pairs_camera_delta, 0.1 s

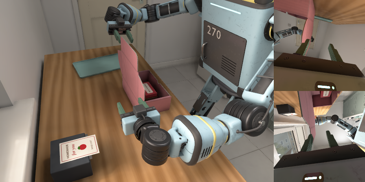R -51 -234 866, 36 75 -55, 90 -14 40, 45. L -23 45 647, -34 -46 82, -94 20 -28, 65. Base. Camera 1434, 1 -80 -60

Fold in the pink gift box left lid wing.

R: position x=-26 y=+7 z=-18 rotation rx=-1.0 ry=+7.7 rz=-3.6 grip=-3 | L: position x=-4 y=-12 z=+20 rotation rx=-0.1 ry=-0.2 rz=-0.3 | base forward=+0 left=+0 turn_left=+0.0
